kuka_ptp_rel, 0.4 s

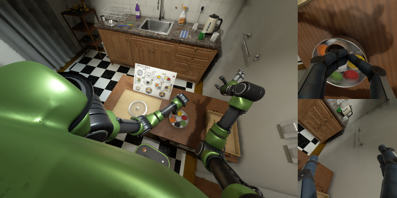R joints 0 23 115 16 -100 25, 719 -196 1250, 96 -3 -29, 24 -45 86, 126, tips 0 -75 146, 12 74 147, -12 74 147. L joints -26 18 75 -7 -65 -165, 553 -3 883, -19 4 -98, 96 -21 -19, 0, tips 0 10 145, 12 -8 146, -12 -8 146. Torso joints 738. Base. Camera 94 32 1729, 45 25 -86, 49 -87 0

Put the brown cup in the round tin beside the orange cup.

L: PTP_REL {A1 0.04, A2 0.16, A3 -1.51, A4 -0.07, A5 1.34, A6 0.15}
L: GRIP(0.0)
